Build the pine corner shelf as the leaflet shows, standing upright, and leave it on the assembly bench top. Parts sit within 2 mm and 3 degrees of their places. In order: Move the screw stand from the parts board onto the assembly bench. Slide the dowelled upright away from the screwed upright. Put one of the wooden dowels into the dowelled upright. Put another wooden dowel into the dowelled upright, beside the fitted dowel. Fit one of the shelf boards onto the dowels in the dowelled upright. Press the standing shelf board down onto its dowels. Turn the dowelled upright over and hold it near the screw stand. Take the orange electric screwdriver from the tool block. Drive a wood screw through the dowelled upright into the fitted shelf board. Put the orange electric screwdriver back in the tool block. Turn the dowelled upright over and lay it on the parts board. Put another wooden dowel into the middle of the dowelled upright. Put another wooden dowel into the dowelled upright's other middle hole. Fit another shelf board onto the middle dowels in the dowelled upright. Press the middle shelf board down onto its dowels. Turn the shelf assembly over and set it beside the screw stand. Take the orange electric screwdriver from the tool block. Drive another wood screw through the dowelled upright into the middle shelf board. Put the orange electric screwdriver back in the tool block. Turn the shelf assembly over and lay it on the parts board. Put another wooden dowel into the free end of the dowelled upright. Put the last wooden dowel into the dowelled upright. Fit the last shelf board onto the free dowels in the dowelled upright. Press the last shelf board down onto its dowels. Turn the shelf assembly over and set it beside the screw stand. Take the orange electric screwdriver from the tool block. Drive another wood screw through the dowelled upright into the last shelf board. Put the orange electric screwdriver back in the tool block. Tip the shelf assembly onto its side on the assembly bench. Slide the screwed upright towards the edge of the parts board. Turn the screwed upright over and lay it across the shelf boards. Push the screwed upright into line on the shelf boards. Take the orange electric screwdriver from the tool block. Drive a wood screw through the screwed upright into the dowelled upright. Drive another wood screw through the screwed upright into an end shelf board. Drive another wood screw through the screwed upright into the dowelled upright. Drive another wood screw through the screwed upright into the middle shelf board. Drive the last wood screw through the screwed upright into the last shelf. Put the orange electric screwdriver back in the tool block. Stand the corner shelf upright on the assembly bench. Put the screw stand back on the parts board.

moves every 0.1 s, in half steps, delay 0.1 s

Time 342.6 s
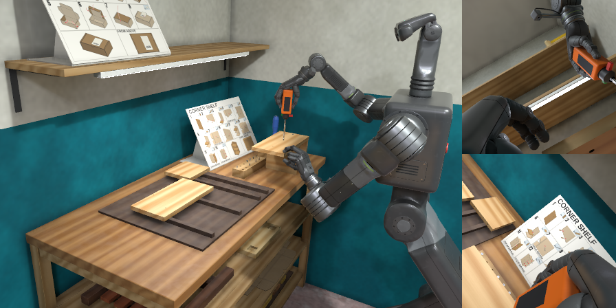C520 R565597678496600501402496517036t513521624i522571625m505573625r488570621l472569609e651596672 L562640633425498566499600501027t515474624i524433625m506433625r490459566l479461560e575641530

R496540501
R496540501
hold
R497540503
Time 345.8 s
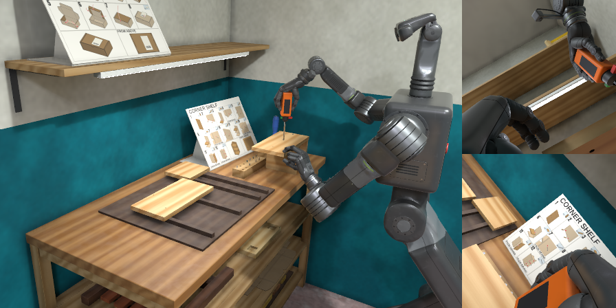C520 R564600678496600501401496516036t509521623i522570625m505574625r487571622l472569609e652598671 L562639633425498566499600501027t515474624i524433625m506433625r490459566l479461560e575641530

hold
R499542504
R499542504
R499542503
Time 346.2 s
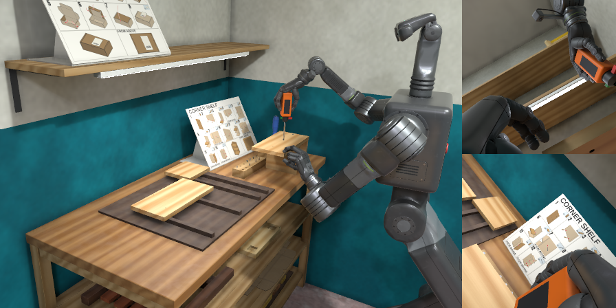C520 R564600678496600501401496516036t508521623i522570625m505574625r487571622l472569609e652598671 L562639633425498566499600501027t515474624i524433625m506433625r490459566l479461560e575641530

R499542503
hold
R499544504
hold
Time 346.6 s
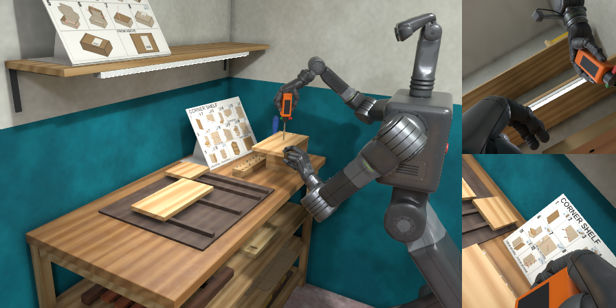C520 R564601678496600501401496516036t507521622i522570625m506575625r487571622l472569609e652598671 L562639633425498566499600501027t515474624i524433625m506433625r490459566l479461560e575641530

hold
hold
hold
R499544504
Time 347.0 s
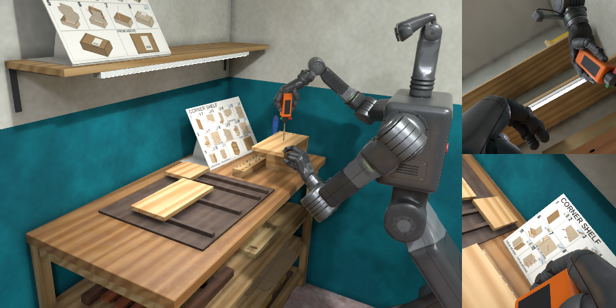C520 R564601678496600501401495516035t504522622i522569625m506575625r487571622l472569609e653598671 L562639633425498566499600501027t515474624i524433625m506433625r490459566l479461560e575641530

hold
hold
hold
hold
